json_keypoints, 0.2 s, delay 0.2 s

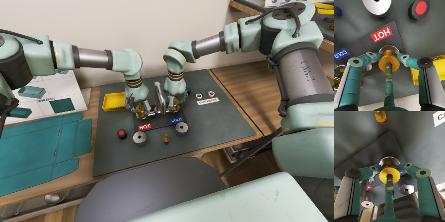R 511 -160 976, -1 0 -100, -87 -49 1, 39, tips 0 -27 145, 24 14 146, -24 13 146. L 510 -1 978, 0 0 -100, -11 99 0, 38, tips 0 27 146, 24 -14 146, -23 -14 146. Base. Head -14 51. Camera 103 -20 1443, 61 -16 -78, -25 -97 0
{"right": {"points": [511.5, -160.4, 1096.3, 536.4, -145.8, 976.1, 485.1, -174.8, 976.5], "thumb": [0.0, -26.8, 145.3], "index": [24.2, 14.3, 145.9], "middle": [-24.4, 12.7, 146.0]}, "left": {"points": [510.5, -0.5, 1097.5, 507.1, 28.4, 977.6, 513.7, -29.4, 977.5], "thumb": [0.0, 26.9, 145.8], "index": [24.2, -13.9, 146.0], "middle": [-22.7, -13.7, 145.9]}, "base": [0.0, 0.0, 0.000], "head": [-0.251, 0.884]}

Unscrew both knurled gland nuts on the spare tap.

{"right": {"points": [511.2, -161.4, 1096.9, 517.6, -140.4, 976.9, 503.2, -182.2, 976.9], "thumb": [0.0, -3.6, 134.3], "index": [-7.1, -4.1, 126.7], "middle": [9.6, -1.3, 126.0]}, "left": {"points": [509.4, -1.3, 1099.3, 493.0, 13.3, 979.4, 525.4, -15.9, 979.3], "thumb": [0.0, 1.2, 133.2], "index": [-8.7, 3.0, 126.0], "middle": [8.3, 4.5, 126.2]}, "base": [0.0, 0.1, 0.000], "head": [-0.249, 0.883]}
